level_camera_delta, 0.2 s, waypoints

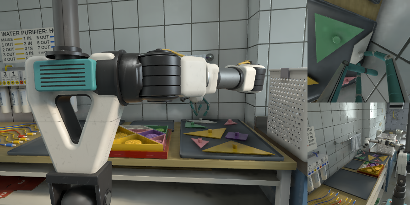R 278 269 1152, 25 83 50, 38 -56 74, 58, tips 0 53 155, 23 13 200, -23 14 199. Base. Camera 324, -1 15 99, 100 4 0

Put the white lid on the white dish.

R504516510500500500501t500500500i499500500m500500500 B500500500
